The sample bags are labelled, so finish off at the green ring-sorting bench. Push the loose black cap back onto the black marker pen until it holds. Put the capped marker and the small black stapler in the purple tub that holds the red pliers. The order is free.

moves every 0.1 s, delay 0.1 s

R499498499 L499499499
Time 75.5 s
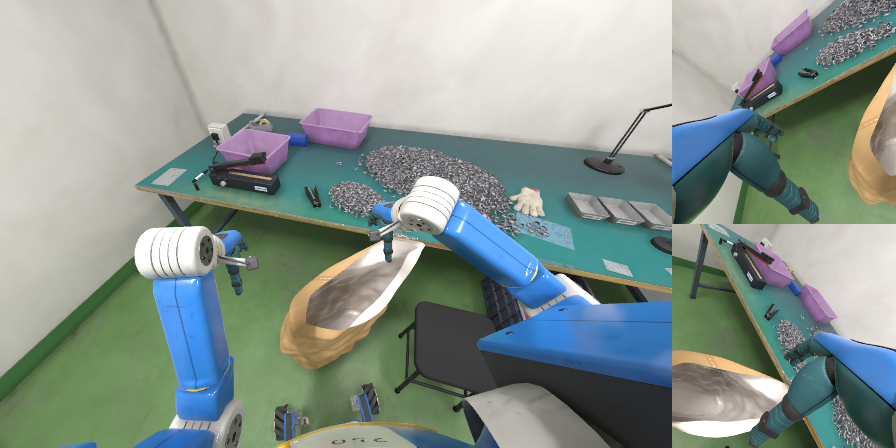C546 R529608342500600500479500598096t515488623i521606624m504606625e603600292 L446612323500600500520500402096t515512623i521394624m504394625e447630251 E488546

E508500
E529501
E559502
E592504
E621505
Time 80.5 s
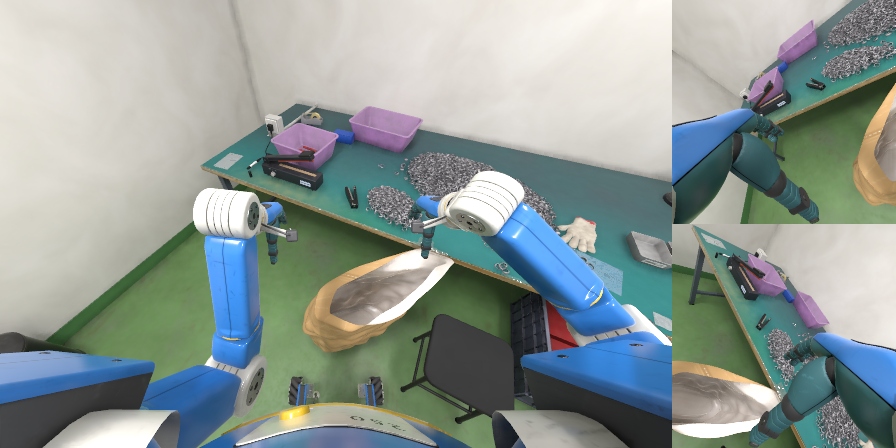C549 R551607334500600500500500600096t515488623i521606624m504606625e613599272 L466610333500600500500500400096t515512623i521394624m504394625e453629264 E500549

hold
hold
hold
hold
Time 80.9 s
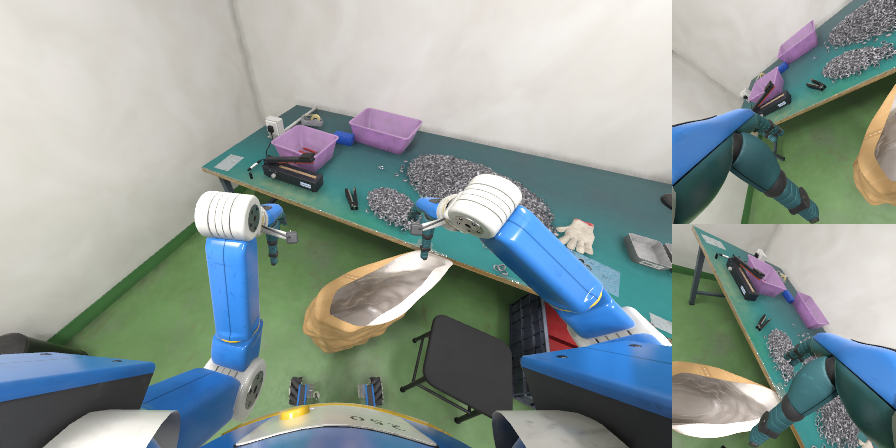C549 R551608334500600500500500600096t515488623i521606624m504606625e613599271 L466611333500600500500500400096t515512623i521394624m504394625e453629262 E500549

hold
B500502499
B500507498
B500513496
B500518494
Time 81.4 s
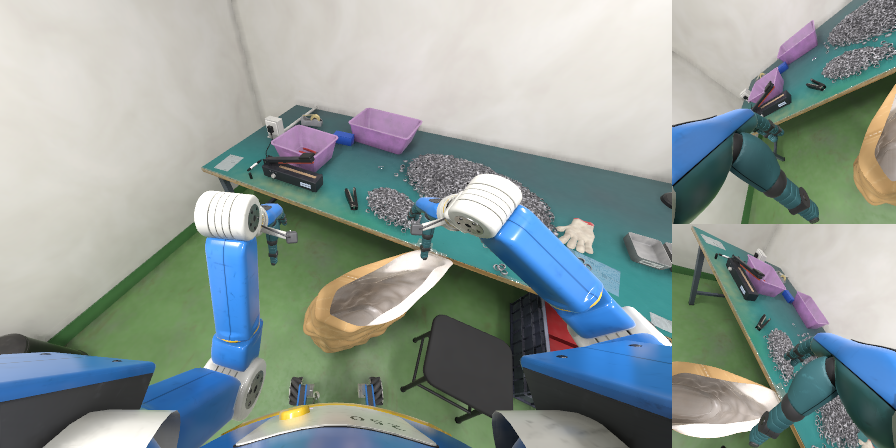C549 R550608334500600500500500600096t515488623i521606624m504606625e612599271 L465611333500600500500500400096t515512623i521394624m504394625e452629262 E500549

B500524493
B500530491
B501535489
B501540487
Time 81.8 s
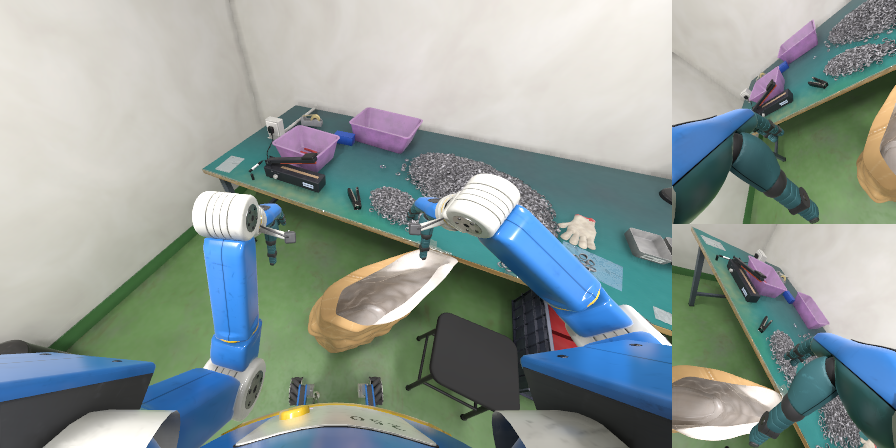C549 R550608334500600500500500600096t515488623i521606624m504606625e612599272 L465611333500600500500500400096t515512623i521394624m504394625e451629262 E500549

R498498499 B500545486
B500550485
B501554483
B501558482
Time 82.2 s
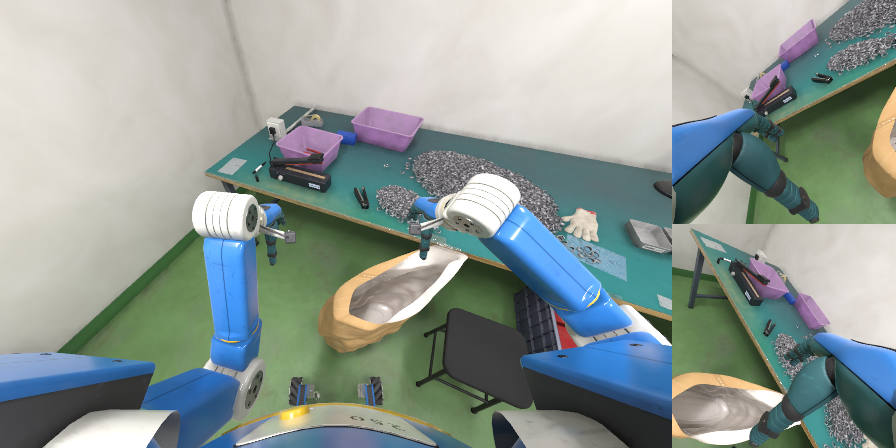C549 R550607334500600500500500600096t515488623i521606624m504606625e612599272 L465611333500600500500500400096t515512623i521394624m504394625e451629262 E500549

B501562481
B501566480
L498499499 B502568479
B502571478
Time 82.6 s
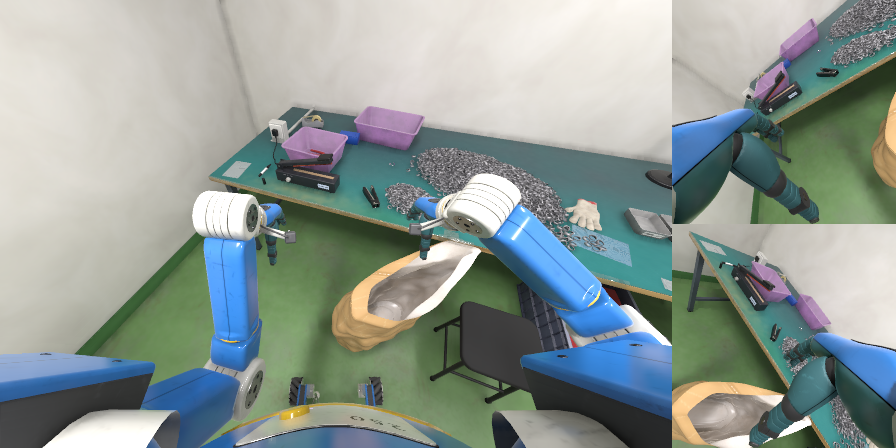C549 R550607334500600500500500600096t515488623i521606624m504606625e612599272 L465611333500600500500500400096t515512623i521394624m504394625e451629262 E500549

B501573477
B501574477
B502576477
B502576476
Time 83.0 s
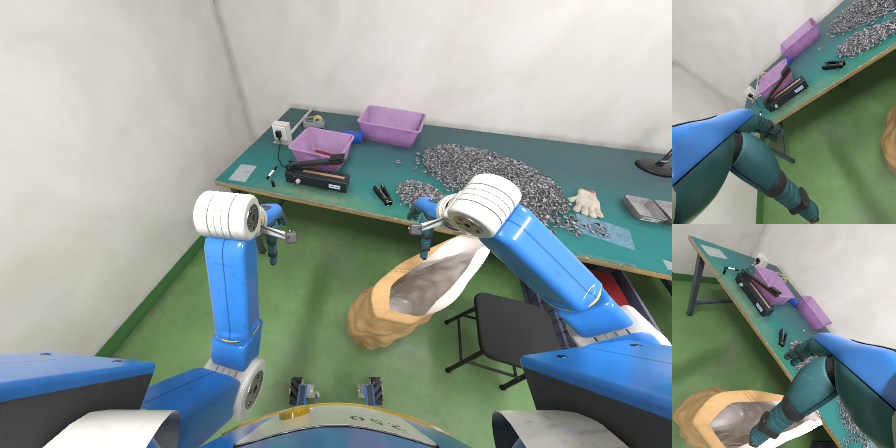C549 R550607334500600500500500600096t515488623i521606624m504606625e613599272 L465611333500600500500500400096t515512623i521394624m504394625e452629262 E500549

B501577476
B501578476
B502576477
B502575477
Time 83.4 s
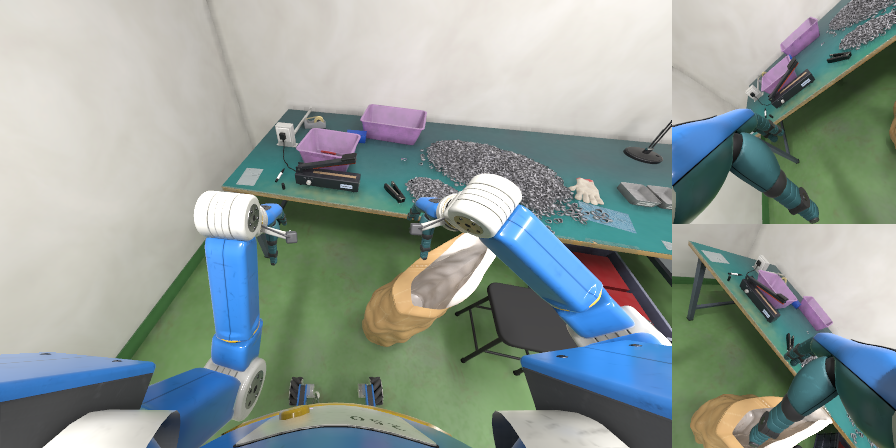C549 R550607334500600500500500600096t515488623i521606624m504606625e613599271 L465611333500600500500500400096t515512623i521394624m504394625e452629262 E500549

B502574477
B501572477
B501569478
B501567479
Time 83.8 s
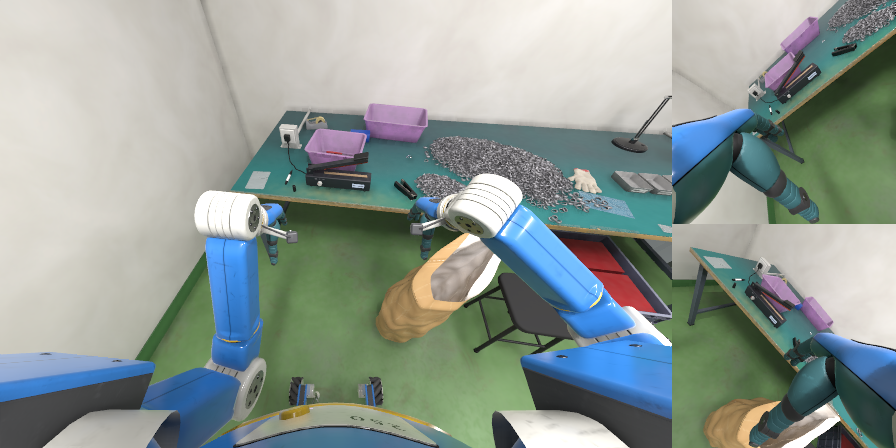C549 R551607334500600500500500600096t515488623i521606624m504606625e614599271 L466611333500600500500500400096t515512623i521394624m504394625e453629262 E500549

B502564480
B501560482
B501556483
B501553484
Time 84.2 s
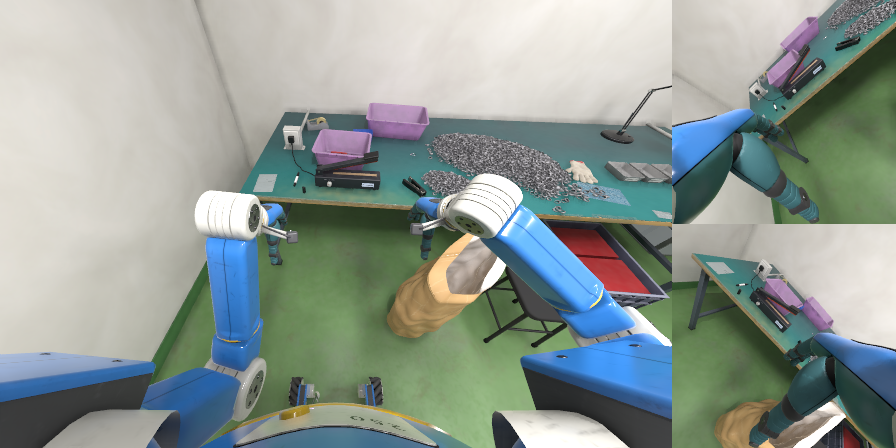C549 R551607334500600500500500600096t515488623i521606624m504606625e614599271 L466611333500600500500500400096t515512623i521394624m504394625e454629263 E500549

B501548485
B500543486
B500538488
B500533490
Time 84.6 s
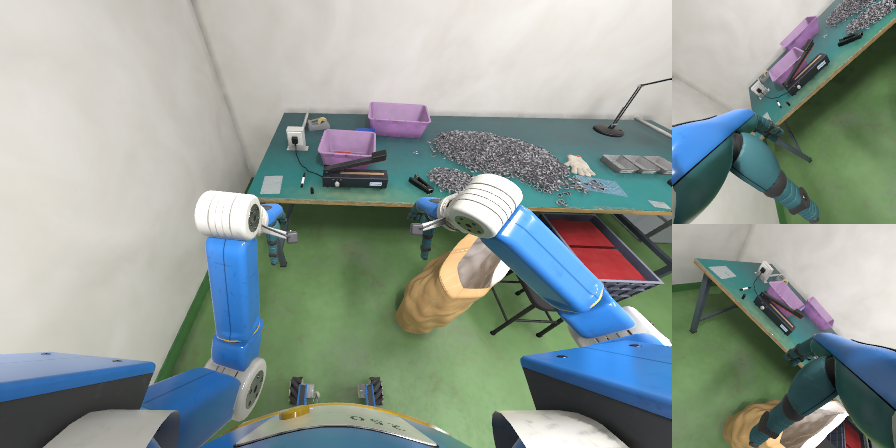C549 R551607334500600500500500600096t515488623i521606624m504606625e615599271 L466611333500600500500500400096t515512623i521394624m504394625e454629262 E500549

B501527492
B500521493
B500516495
B500510497
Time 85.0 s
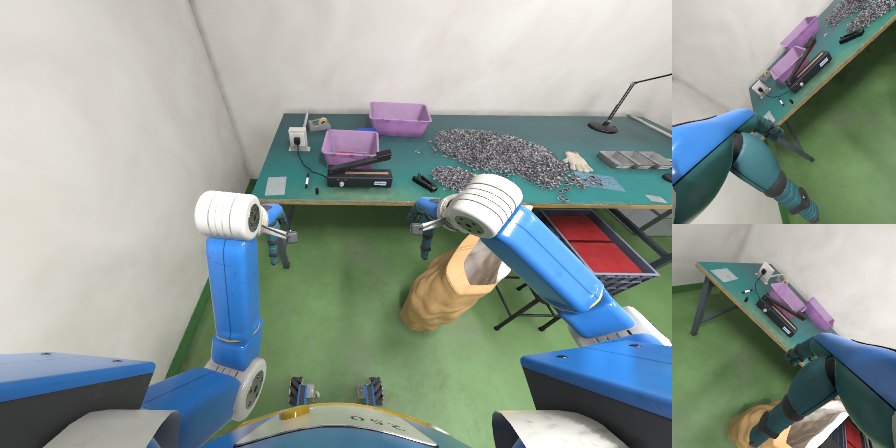C549 R551607334500600500500500600096t515488623i521606624m504606625e615599271 L466611333500600500500500400096t515512623i521394624m504394625e454629262 E500549

B501505499
B504501500
B510500500
B519500500
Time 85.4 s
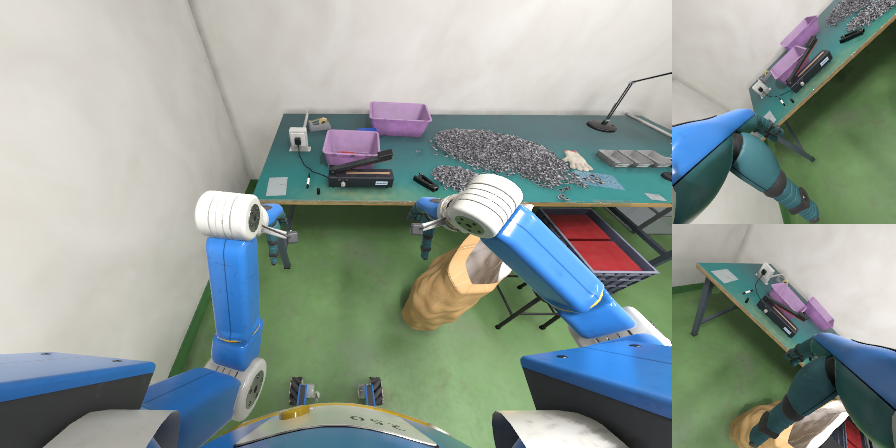C549 R551607335500600500500500600096t515488623i521606624m504606625e615599272 L466611333500600500500500400096t515512623i521394624m504394625e454629263 E500549

B528500500
B536500500
B543500500
B550500500
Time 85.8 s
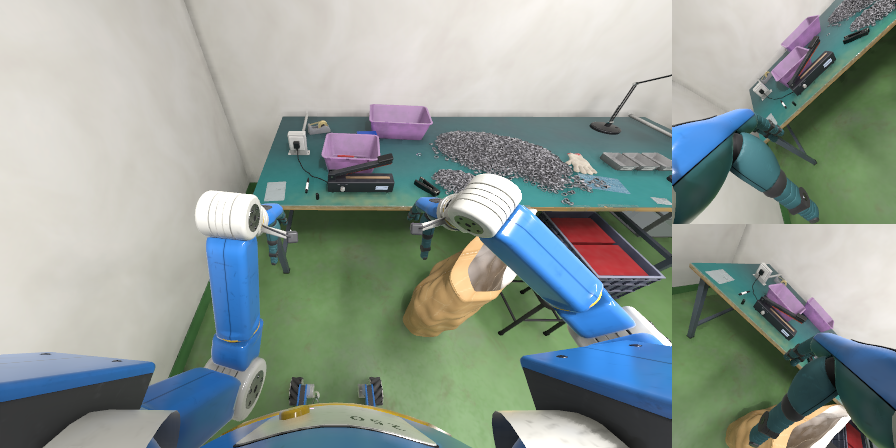C549 R551607335500600500500500600096t515488623i521606624m504606625e613599272 L466611333500600500500500400096t515512623i521394624m504394625e453629264 E500549

B557500500
B563500500
B566500500
B569500501
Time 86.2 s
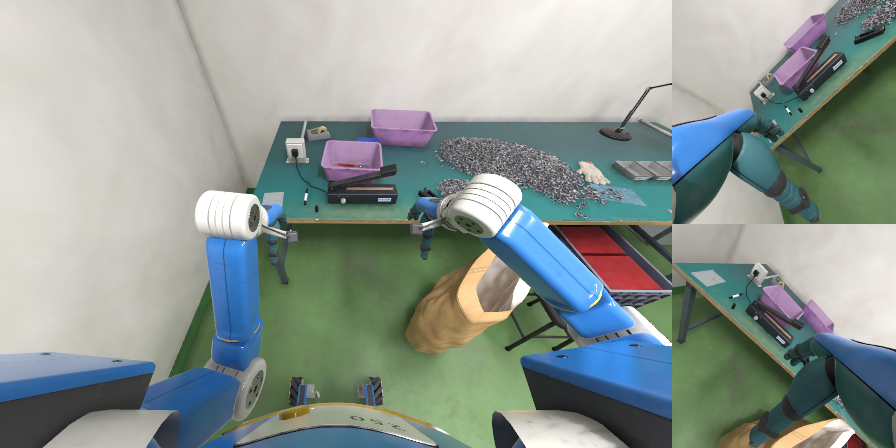C549 R551607335500600500500500600096t515488623i521606624m504606625e613599272 L466611333500600500500500400096t515512623i521394624m504394625e453629263 E500549

B572500501
B574500500
B573500500
B572500501
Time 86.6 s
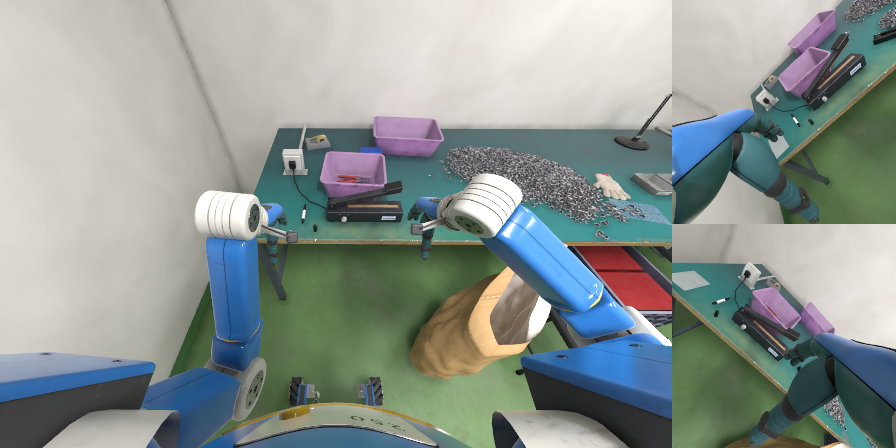C549 R551607334500600500500500600096t515488623i521606624m504606625e614599271 L466611333500600500500500400096t515512623i521394624m504394625e453629263 E500549

B571500501
B568500500
B564500500
B558500500
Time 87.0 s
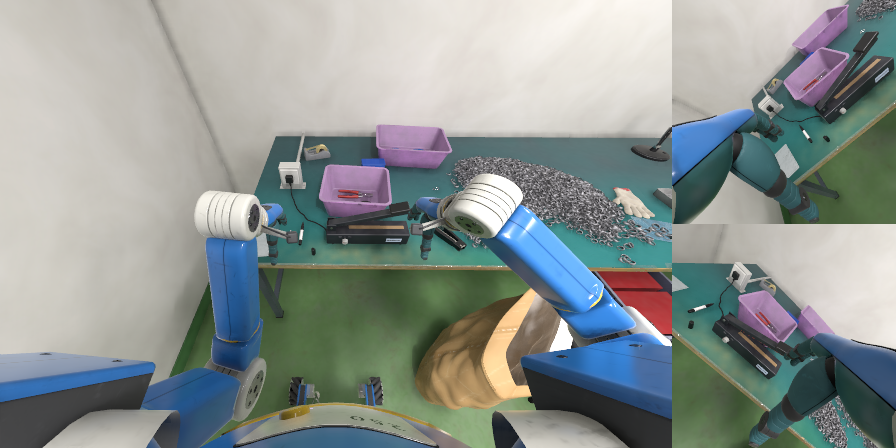C549 R551607334500600500500500600096t515488623i521606624m504606625e614599271 L466611332500600500500500400096t515512623i521394624m504394625e453629262 E500549

B554500500
B548500500
B540500500
B532500500
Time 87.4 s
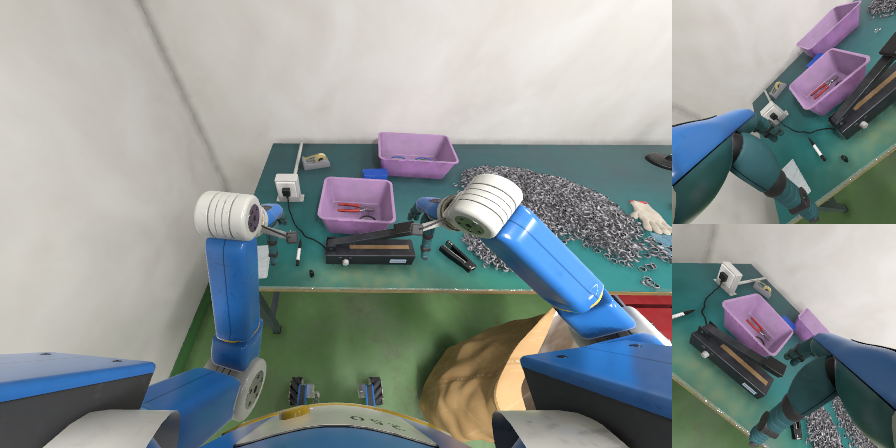C549 R551607334500600500500500600096t515488623i521606624m504606625e614598271 L466611332500600500500500400096t515512623i521394624m504394625e453628262 E500549

B524500501
B515500501
B507500500
hold
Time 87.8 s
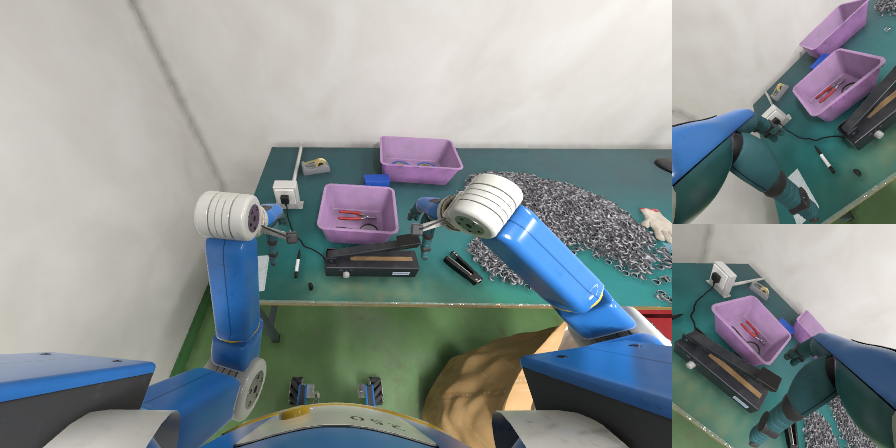C549 R551607334500600499500501600096t515488623i521606624m504606625e614598270 L466611332500600499500499400096t515512623i521394624m504394625e453628261 E500549

hold
hold
hold
hold
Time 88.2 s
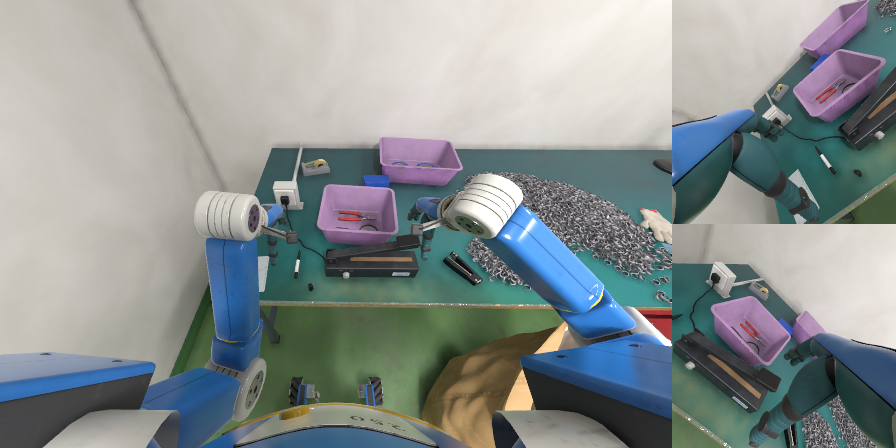C549 R551607334500600500500500600096t515488623i521606624m504606625e614599272 L466611333500600500500500400096t515512623i521394624m504394625e453629263 E500549

L499502501500497500500t500496501i500502501m500501500e497500500
L499504502500494500500t500486504i500509503m500505501e493501500
L498507504500490500500t500496501i500504501m500505500e488501500
L498510507500487500500t500495500i500505500m500504500e487501500
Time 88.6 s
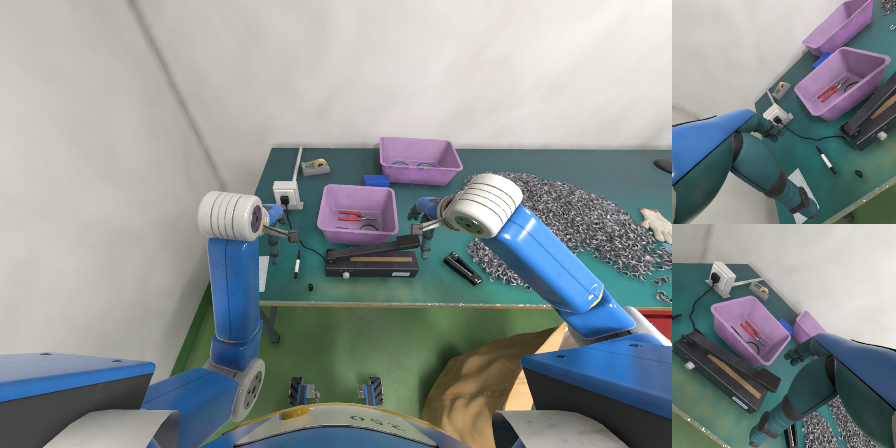C549 R551607334500600500500500600096t515488623i521606624m504606625e613599271 L466612333500600500504500400096t515507624i521397625m504395625e452629262 E500549

L497513509500484500500i500502499m500504499e493501499
L498514510500482500500i500503500m500504500e501501497
L499514509501481500500t500497500i500504500m500505500e506501497
L499514509501481500500t500496500i500505500m500505500e502500500
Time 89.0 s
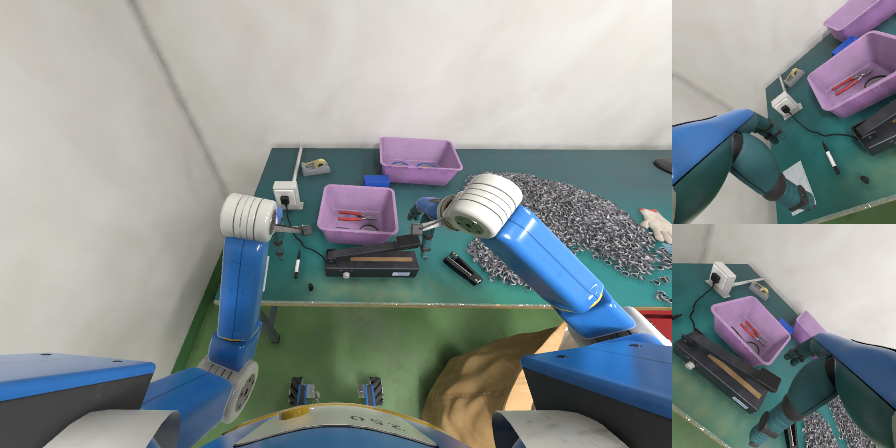C549 R551607334500600500500500600096t515488623i521606624m504606625e614599271 L465617337500600499524499403085t515502625i521403625m504401625e449629262 E500549

L499515509501481500500t500496500m500505500e501500502
L498514511500481500500t500491500i500504500m500510500e500498505
L498515510500482500500t500496500i500504500m500505500e502498506
L498515510500482500500t500491500i500510500m500509500e501497507
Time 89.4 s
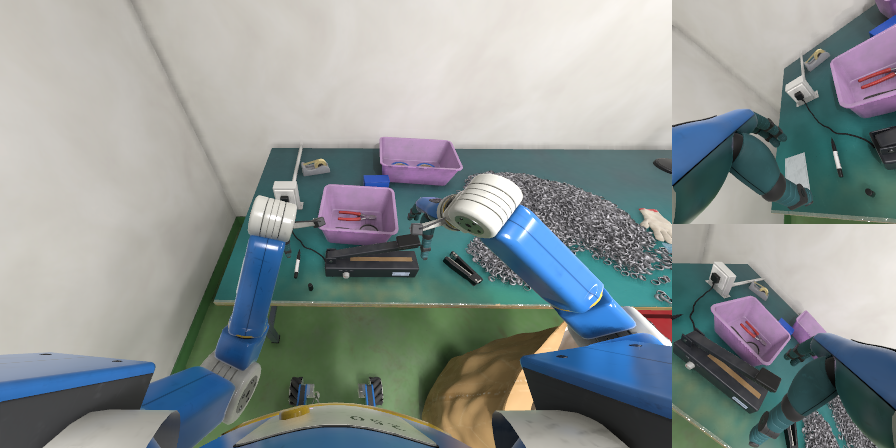C549 R551607334500600500500500600096t515488623i521606624m504606625e613599271 L465623341500600500549500413074t515497625i521408625m504408625e450629263 E500549

L498514510501482500500t500497500i500504500m500505500e503497507
L498514510501481500500t500491500i500509500m500505500e501496510
L498514509500481500500t500497500i500504500m500505500e500496512
L498514509500481500500t500492500i500510500m500505500e502495512
